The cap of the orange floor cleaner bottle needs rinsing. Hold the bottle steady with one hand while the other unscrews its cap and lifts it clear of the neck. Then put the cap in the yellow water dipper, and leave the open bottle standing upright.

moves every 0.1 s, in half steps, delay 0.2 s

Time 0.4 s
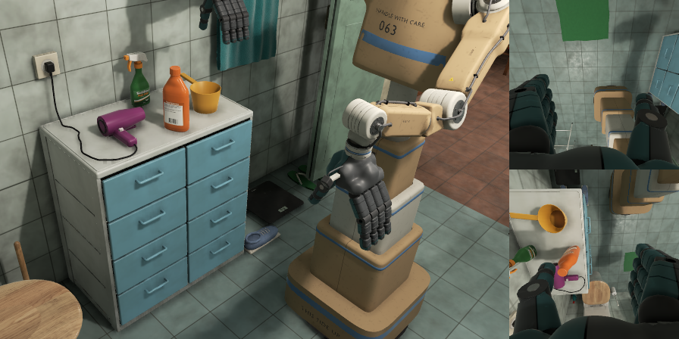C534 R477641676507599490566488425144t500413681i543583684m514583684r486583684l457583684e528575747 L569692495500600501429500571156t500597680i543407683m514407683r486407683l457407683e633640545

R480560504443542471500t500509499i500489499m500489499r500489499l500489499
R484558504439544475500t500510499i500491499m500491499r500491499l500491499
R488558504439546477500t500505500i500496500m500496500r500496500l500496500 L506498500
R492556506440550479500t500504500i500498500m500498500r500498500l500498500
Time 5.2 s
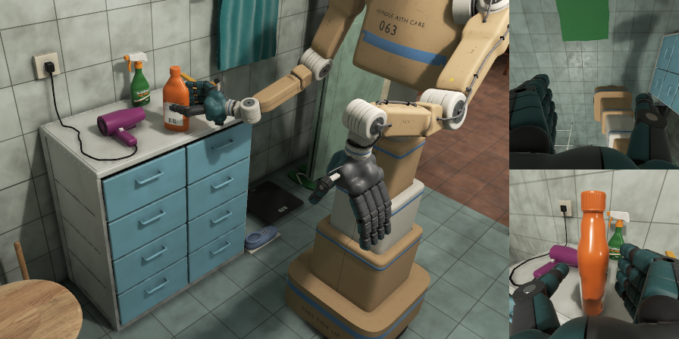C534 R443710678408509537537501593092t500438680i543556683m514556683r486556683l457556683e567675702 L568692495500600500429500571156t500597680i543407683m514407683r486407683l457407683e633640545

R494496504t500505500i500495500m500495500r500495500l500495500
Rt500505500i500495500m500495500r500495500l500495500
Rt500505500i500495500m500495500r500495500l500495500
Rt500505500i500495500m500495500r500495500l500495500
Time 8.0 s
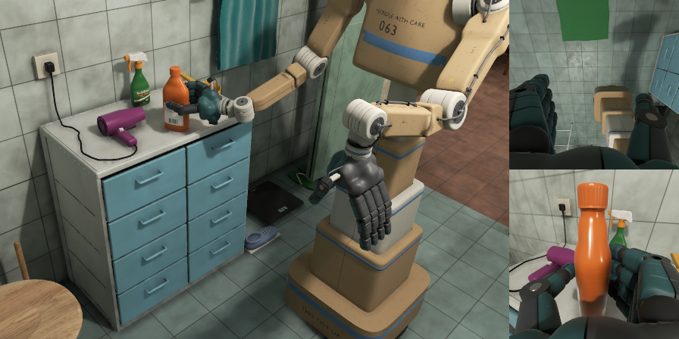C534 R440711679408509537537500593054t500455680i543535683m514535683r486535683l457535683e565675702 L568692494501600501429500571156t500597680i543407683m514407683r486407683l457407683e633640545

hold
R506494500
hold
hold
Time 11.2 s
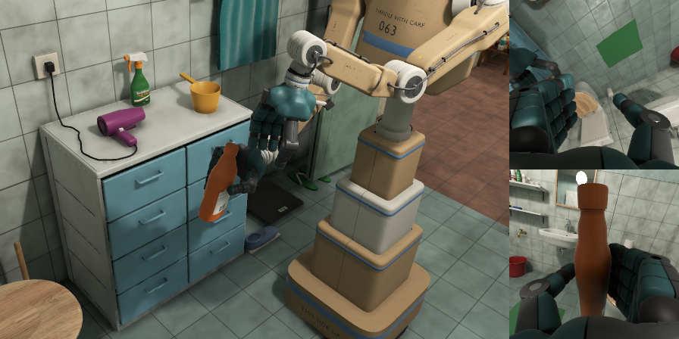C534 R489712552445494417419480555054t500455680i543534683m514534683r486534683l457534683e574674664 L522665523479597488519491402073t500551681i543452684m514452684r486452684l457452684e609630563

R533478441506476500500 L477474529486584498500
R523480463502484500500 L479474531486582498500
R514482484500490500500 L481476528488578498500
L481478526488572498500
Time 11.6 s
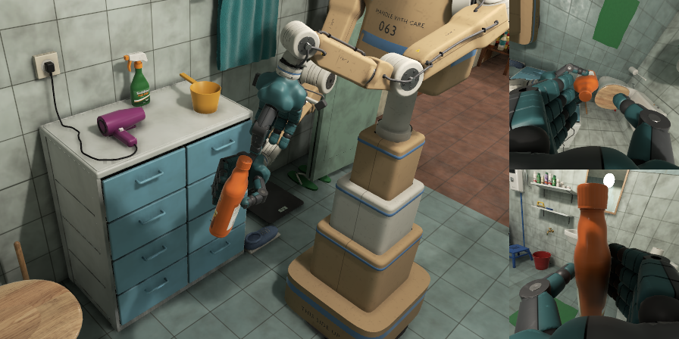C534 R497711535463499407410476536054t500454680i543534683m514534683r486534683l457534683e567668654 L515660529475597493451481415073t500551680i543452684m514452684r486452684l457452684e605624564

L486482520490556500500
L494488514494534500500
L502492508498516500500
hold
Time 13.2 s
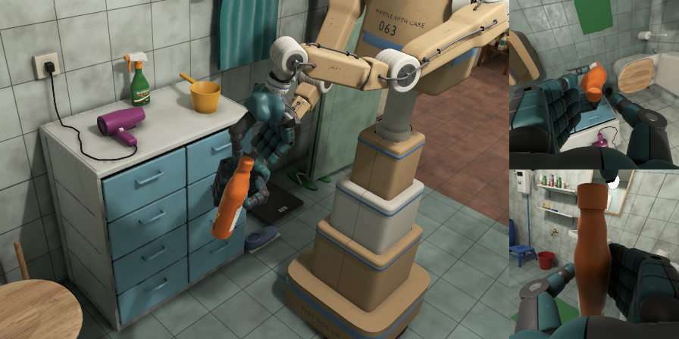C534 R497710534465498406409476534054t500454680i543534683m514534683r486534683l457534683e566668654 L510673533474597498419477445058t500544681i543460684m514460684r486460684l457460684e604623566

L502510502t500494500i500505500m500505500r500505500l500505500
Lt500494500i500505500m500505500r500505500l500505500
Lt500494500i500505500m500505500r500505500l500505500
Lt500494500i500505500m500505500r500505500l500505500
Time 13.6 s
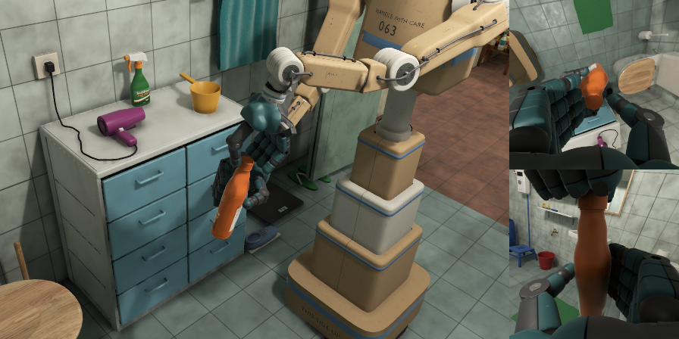C534 R497710535465498406409476534054t500454680i543534683m514534683r486534683l457534683e566668654 L508678532474597497420477445047t500539681i543466684m514466684r486466684l457466684e603623566

Lt500494500i500505500m500505500r500505500l500505500
Lt500494500i500505500m500505500r500505500l500505500
R506488504 Lt500494500i500505500m500505500r500499500l500505500
Lt500499500i500505500m500505500r500499500l500505500
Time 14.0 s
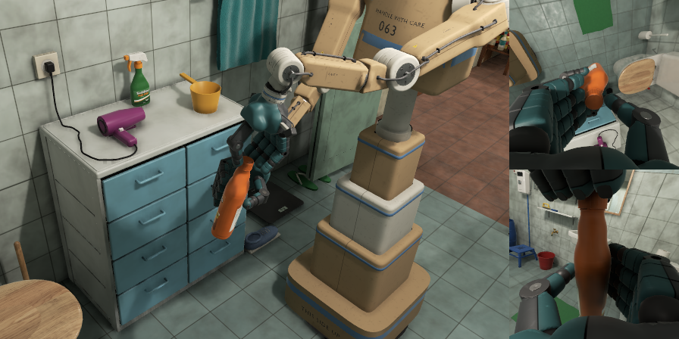C534 R497710534465498406409477534054t500454680i543534683m514534683r486534683l457534683e566668654 L508678532474597497420477445035t500533681i543472684m514472684r486472684l457472684e603623566

Li500506500m500506500l500506500
Lt500500499
Li500507499m500507499l500507499
Li500507499
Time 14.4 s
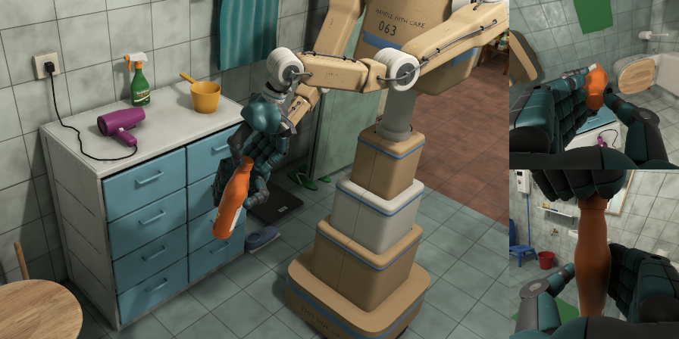C534 R497710535465499406409477534054t500454680i543534683m514534683r486534683l457534683e566668654 L508678532474597497420477445033t500533681i543474684m514474684r486474684l457474684e603623566

Lm500507499l500507499
R506488502498500502500 Lt500498499
Lt500498499i500506499
R508488504 Lt500498499i500506499
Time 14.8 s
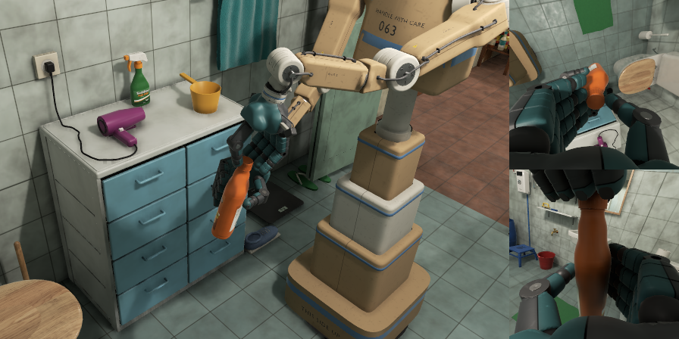C534 R497710534465499406409477534054t500454680i543534683m514534683r486534683l457534683e566668654 L508678532474597498419477445033t500535681i543476684m514476684r486476684l457476684e603623566

Lt500499500
Lm500506500l500506500
Lt500496499i500503499m500503499r500502499l500503499
L508496504t500488496i500505498m500505498r500505498l500505498
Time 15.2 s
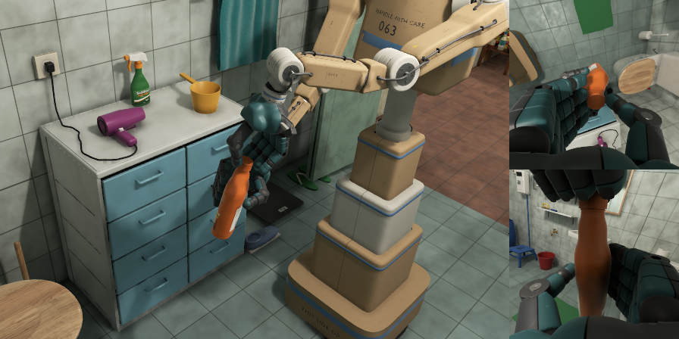C534 R497710534465499406409477534054t500454680i543534683m514534683r486534683l457534683e566668654 L508678532474597498419477445033t500536681i543477684m514477684r486477684l457477684e603623566

Lt500481494i500508497m500508497r500508497l500508497
Lt500479493i500509497m500509497r500509497l500509497
hold
Lt500481494
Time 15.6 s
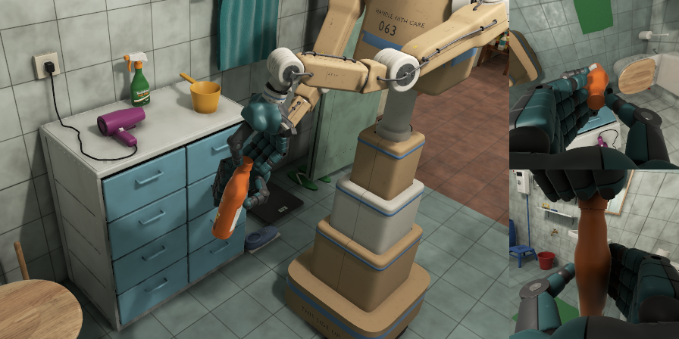C534 R497710534465499406409477534054t500454680i543534683m514534683r486534683l457534683e566668654 L508678532474597497419477445030t500534680i543478684m514478684r486477684l457478684e603623567

hold
L508494502500498500500
L508494504504490500500
L506494504506478502500
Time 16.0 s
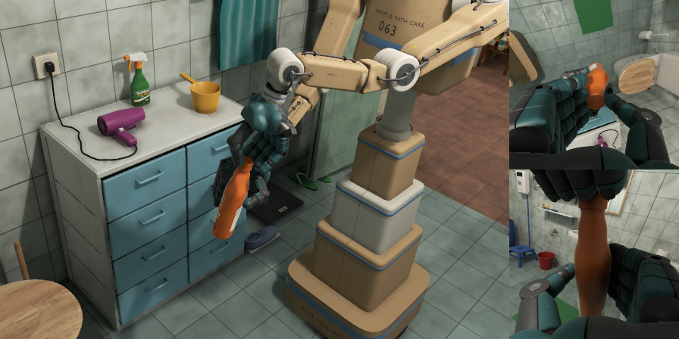C534 R497710534465499406409477534054t500454680i543534683m514534683r486534683l457534683e566668654 L508678533474597497420477445030t500534680i543478684m514478684r486477684l457478684e603623567

L506494504510464502500
L506494504512452502500
L506494504516438502500
L506494504520428504500
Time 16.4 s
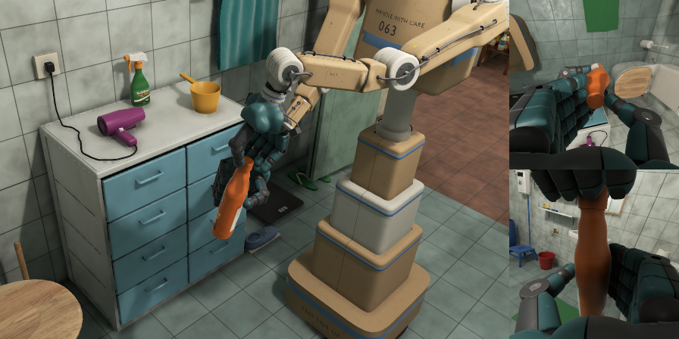C534 R498710534466499406409477534054t500455680i543534683m514534683r486534683l457534683e566668654 L508678533474597498436481426030t500533679i543478684m514478684r486478684l457478684e603622566

L506494504522414503500
L506494502526402503500
L506492504528400503500t500484496i500508497l500508497
L506492502528400503500t500482495i500509497m500509497r500509497l500509497
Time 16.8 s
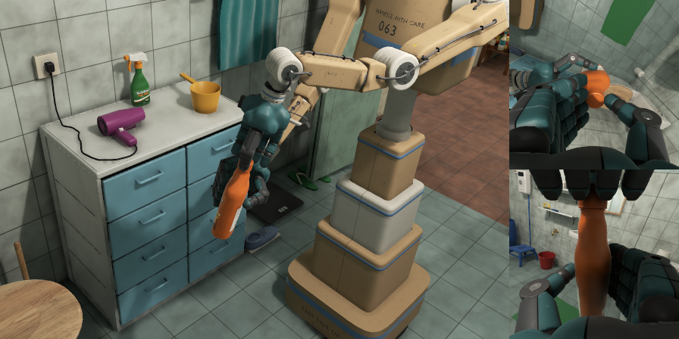C534 R497710534465499406409477534054t500455680i543534683m514534683r486534683l457534683e566668654 L508678533474597498492495400029t500533679i543478684m514478684r486478684l457478684e603622567

L506492502526400501500
L506494502526400501500
L506492502526400503500
L506494500528400503500
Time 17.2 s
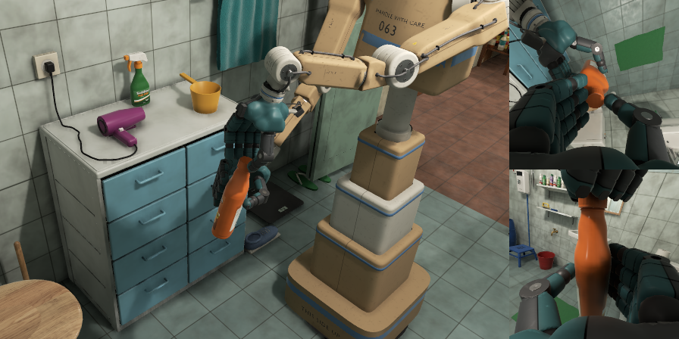C534 R497710534465499406409477534054t500455680i543534683m514534683r486534683l457534683e566668654 L507678533475597498554512416029t500533679i543478684m514478684r486478684l457478683e602621566

L508492498528400503500
Ri500489497r500491498 L510492498526400503500
L510492500526400505500
L510494500526402505500
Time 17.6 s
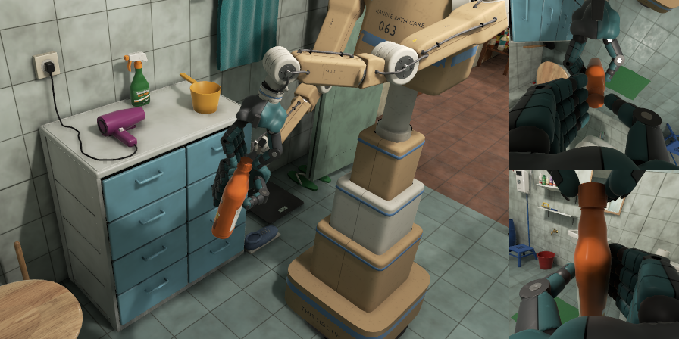C534 R497710534465499406409476534054t500455680i543534683m514534683r486534683l457534683e566668654 L507678532475597498596525489029t500533679i543478684m514478684r486478684l457478684e601618566

L510494500526400503500
L510494500526400503500
L512494500526400503500
L514494500526402505500
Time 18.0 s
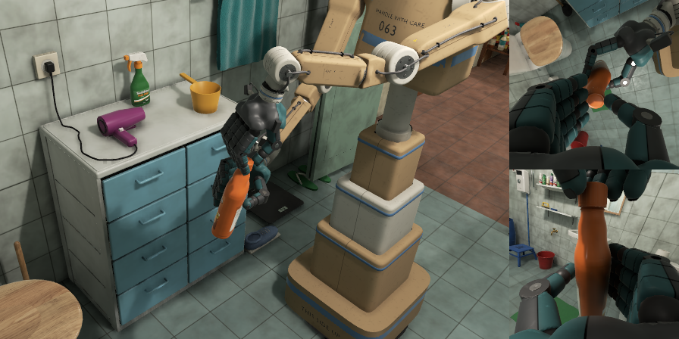C534 R497710534465499406409476534054t500455680i543534683m514534683r486534683l457534683e566668654 L507678532475597498576521561029t500533679i543478684m514478684r486478684l457478683e601618566

L514494500526400505500
L514496500526400503500
L512496502526400501500
L512496504526402503500
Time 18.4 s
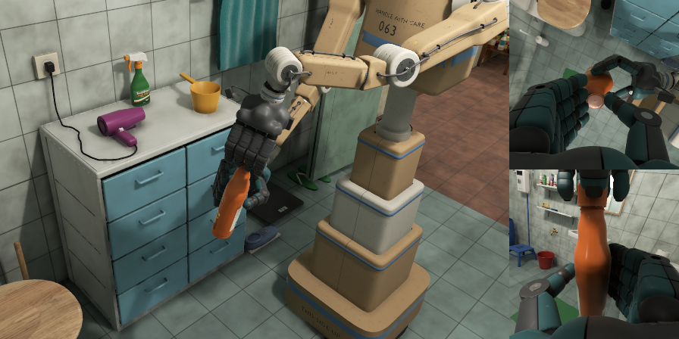C534 R498710534465499406409476534054t500454680i543534683m514534683r486534683l457534683e566668654 L507677531474597498512505599029t500533679i543478683m514478683r486478684l457478683e602620565

L514496504526400503500
L514496506526400503500
L512496506526402501500
L512496506526402501500
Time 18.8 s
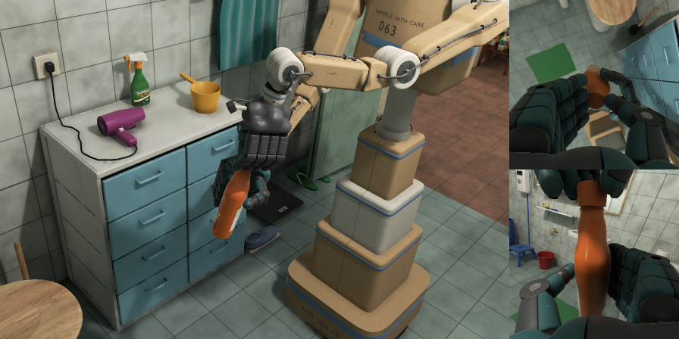C534 R498710534465499406409476534054t500454680i543534683m514534683r486534683l457534683e566668654 L508678531474597498450488585029t500533679i543478683m514478683r486478684l457478683e603621565

L510496506526402501500
L510498508526404503500
L510496506522416503500
L510496506518434502500
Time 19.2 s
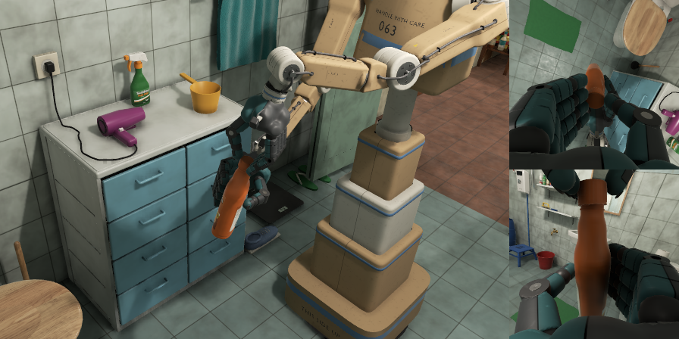C534 R497710535465498406409476534054t500454680i543534683m514534683r486534683l457534683e566668654 L509677532474597498405475517029t500533679i543478683m514478683r486478683l457478683e603623566

L508492504510464502500
L510490504504488500500
L510488504t500483495m500510496
L510488504
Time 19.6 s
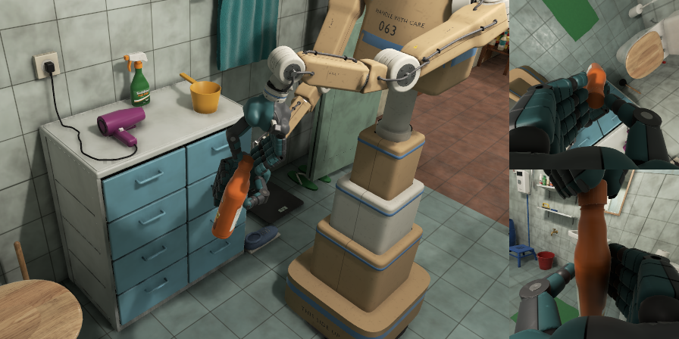C534 R498710535465498406409476534054t500454680i543534683m514534683r486534683l457534683e566668654 L509677532474596498405474484029t500533679i543478683m514478683r486478683l457478683e603623566

L508490504t500485496i500507498m500509497l500507498
Lt500489498i500506499m500507498r500507498l500506499
hold
Li500506498l500506498
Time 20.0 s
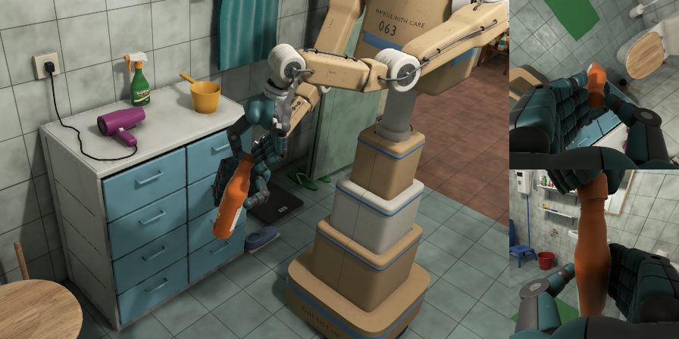C534 R498710535465498406409476534054t500454680i543534683m514534683r486534683l457534683e566668654 L509676532474597498405474484029t500533679i543478683m514478683r486478683l457478683e603623566

Lr500506498
hold
L510494504
L512492504
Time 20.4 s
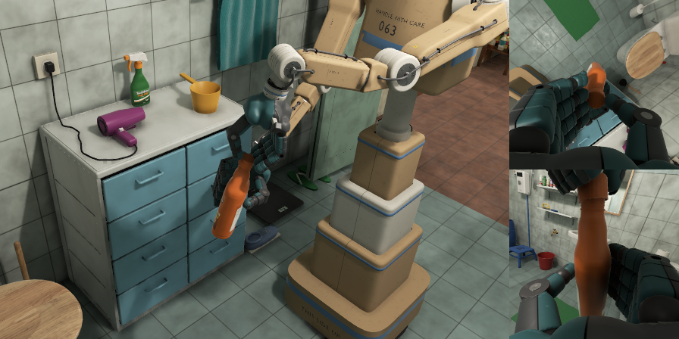C534 R498710535465498406409477534054t500454680i543534683m514534683r486534683l457534683e566668654 L509676532474597498405474484030t500534680i543479683m514479683r486479683l457479683e603623566

L512494504
hold
L508496504
hold
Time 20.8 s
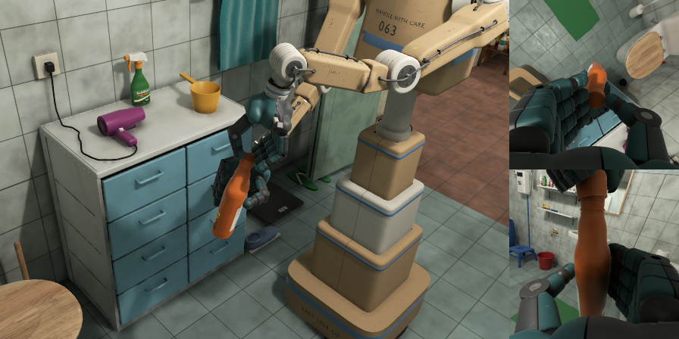C534 R498710535465498406409476534054t500454680i543534683m514534683r486534683l457534683e566668654 L510675532474597498405474484030t500534680i543479683m514479683r486479683l457479683e604624566

hold
L510488504
L512478504
L514462504500500502500
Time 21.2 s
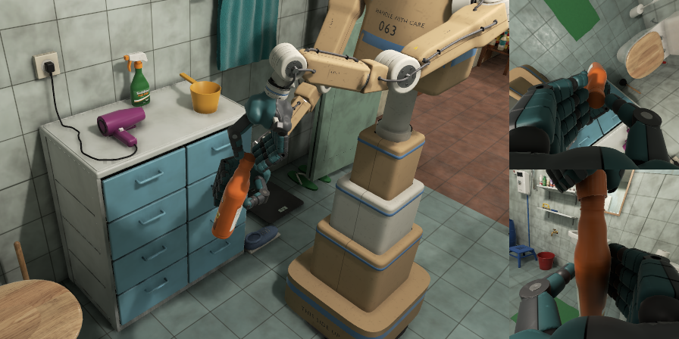C534 R498710535465498406409476534054t500454680i543534683m514534683r486534683l457534683e566668654 L510675532474597498405474484030t500534680i543479683m514479683r486479683l457479683e604624566

R506488504 L516450504500502504500
R500492512498504500500 L510458508500512512500t500486496m500507497
R495496524498510502500 L500474514500524520500t500484496i500506498m500508497r500507498l500506498
R485500546496516502500 L486500520503534532500t500482495i500507498m500509497l500507498
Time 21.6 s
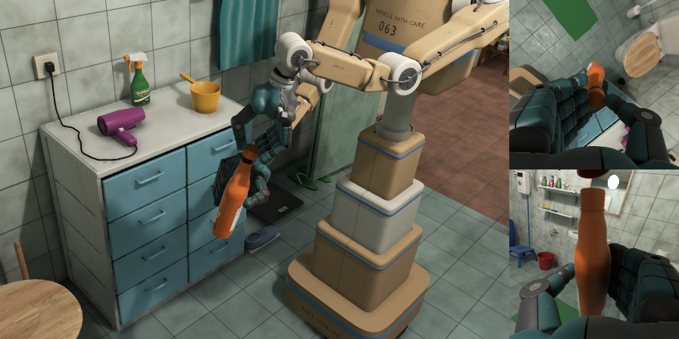C534 R498710535465498406409476535054t500454680i543534683m514534683r486534683l457534683e566668654 L512667533472596498405472486030t500534680i543479683m514479683r486479683l457479683e605626566

R478498567494524500500 L473518525503544544500t500481494r500508497
R468498587492532498500 L471530531501550552500
R462496599490536496500 L473530535499550556500
R459494609490538496500 L477532539497548558500
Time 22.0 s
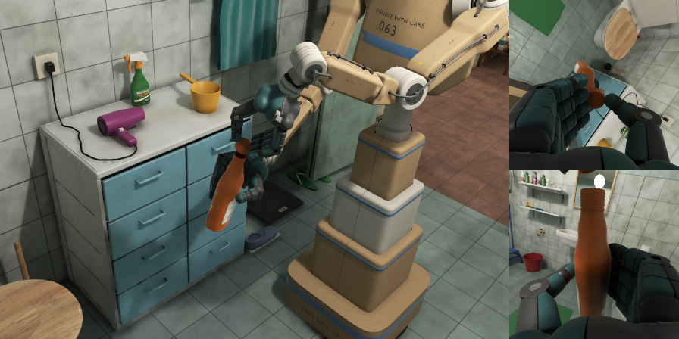C534 R491712548449495414417479551054t500454680i543534683m514534683r486534683l457534683e572673662 L505669538445583513418444515029t500534680i543479683m514479683r486479683l457479683e613639566

R459494611490540494500 L479530541497544560500
R459492611490540494500 L483530544495542560500
R459492611492538494500 L487528546495538560500
R459488609494538494500 L491524546493532556500
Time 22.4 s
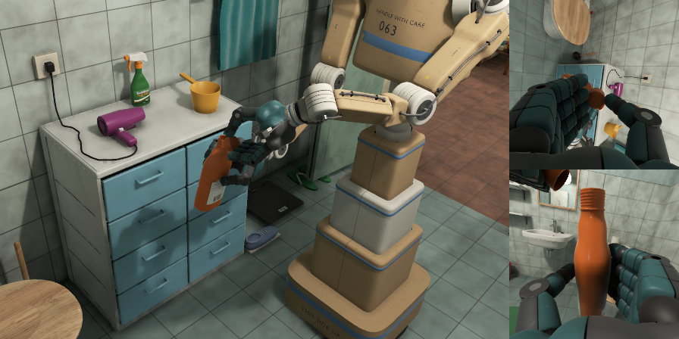C534 R481712572427493432433487573054t500454680i543534683m514534683r486534683l457534683e580677672 L499676547423555534458418539029t500534680i543479683m514479683r486479683l457479683e622649567

R459488611494538492500 L495522544493526550500
R461486611494536494500 L499514536495518538500
R461484611494536494500 L503508526497510526500
R461482611496538494500 L504500514498504514500
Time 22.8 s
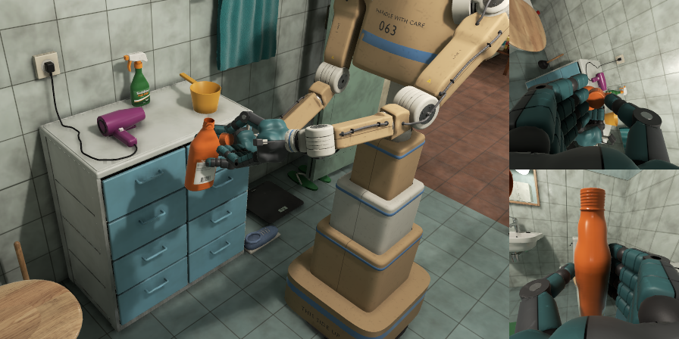C534 R472712593413495451452493587054t500454680i543534683m514534683r486534683l457534683e583679679 L496680556417530547495412547029t500534680i543479683m514479683r486479683l457479683e623651568

R461480611496538494500
R463478611496536494500 Lt500486497i500506498m500508497r500506498l500506498
R463476613498536496500 Lt500488497i500505498m500507497l500505498
R463476613500536496500
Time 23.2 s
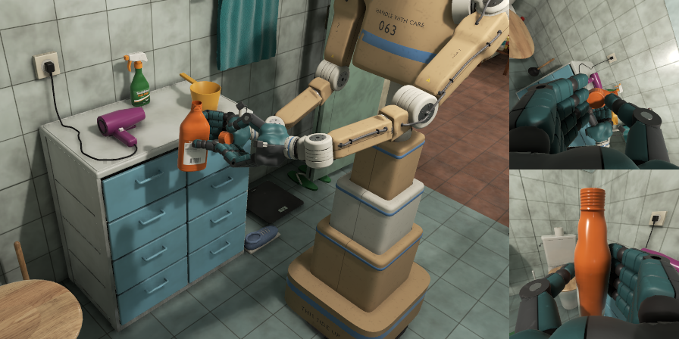C534 R463710617403500476476499597054t500454680i543534683m514534683r486534683l457534683e584680687 L496681558416523549505413548029t500534680i543479683m514479683r486479683l457479683e623650568

R463474613500536494500 Lr500505498
R463474611500534494500
R463474611500534496500
R463476615500534498500
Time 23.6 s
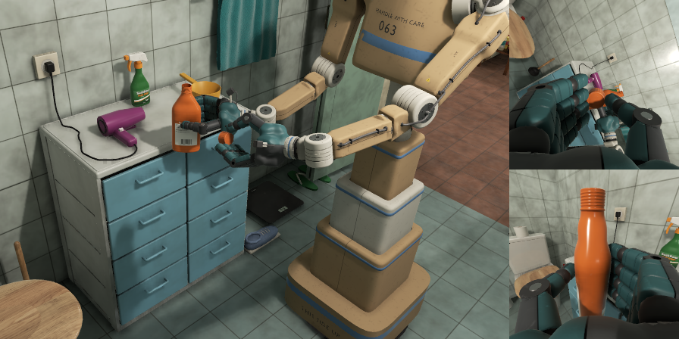C534 R454707642400505501501501600054t500454680i543534683m514534683r486534683l457534683e581679694 L496681558416523549504413548030t500534680i543479683m514479683r486478683l457479683e623650568

R465478613500534498500
R468484603502530498500
R474490589502526500500
R482502566502520502500
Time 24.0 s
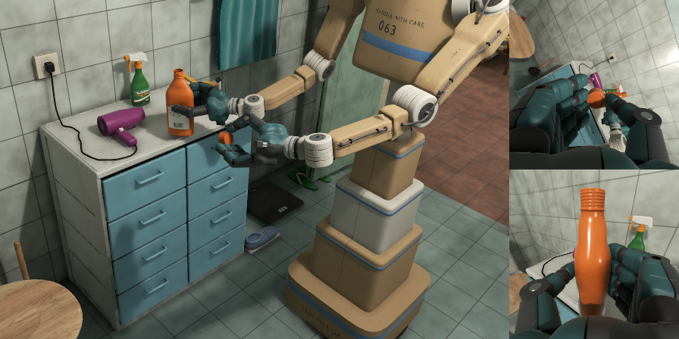C534 R444705669404510527527501596054t500454680i543534683m514534683r486534683l457534683e571676703 L496681558416523549504413548030t500534680i543479683m514479683r486478683l457479683e623650568

R489508544502514502500
R495512524
R500510510
R502506502500502502500
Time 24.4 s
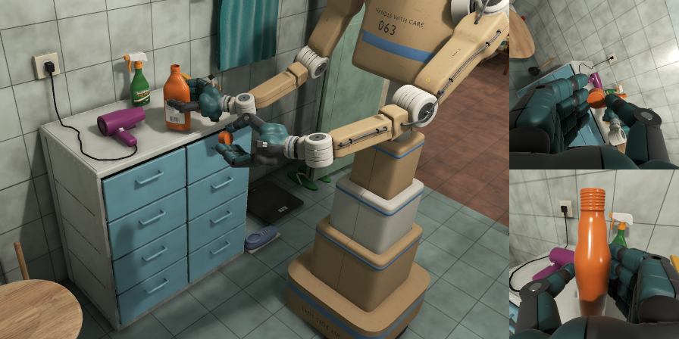C534 R441708679407510536537500593054t500454680i543534683m514534683r486534683l457534683e567675704 L496681558416523549504413548030t500534680i543479683m514479683r486478683l457479683e623650568

R502500498
R502496500
hold
hold
